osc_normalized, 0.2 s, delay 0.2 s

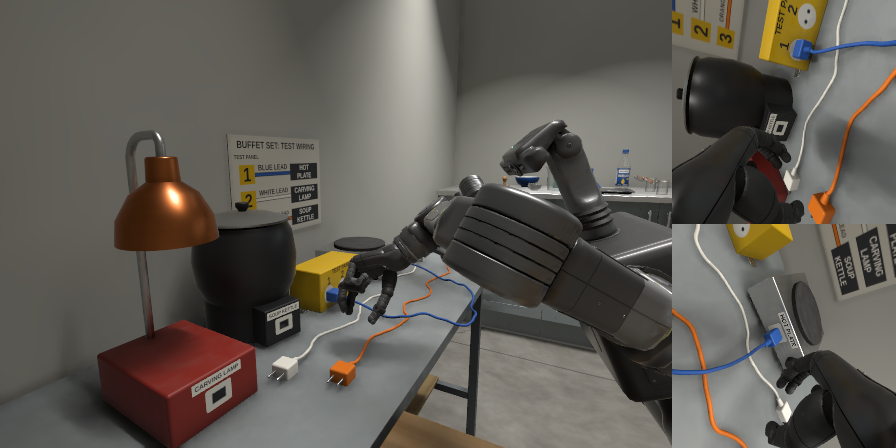R 470 -423 98, 2 -45 -89, 99 10 -2, 41, tips 15 19 124, 24 75 126, 7 75 125, -10 41 66, -21 39 59. L 559 182 98, 24 52 -82, -91 42 0, 47, tips 15 -15 125, 24 -78 125, 6 -77 125, -10 -40 66, -21 -39 59. Base. Camera 375 805 379, 34 -93 -17, -94 -34 -2

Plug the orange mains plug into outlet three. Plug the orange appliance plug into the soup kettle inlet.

[-0.081, -0.157, -0.022, -0.026, -0.022, -0.130, 0.13, 0.000, 0.000, 0.000, 0.000, 0.000, 0.000, 0.000, 0.000, 0.000, 0.000, 0.000, 0.000, 0.000, 0.000, 0.000, 0.010, 0.074, -0.016, 0.013, -0.002, 0.117, 0.02, 0.000, 0.000, 0.000, 0.000, 0.000, 0.000, 0.000, 0.000, 0.000, 0.000, 0.000, 0.000, 0.000, 0.000, 0.000, 0.000, 0.000, 0.000]
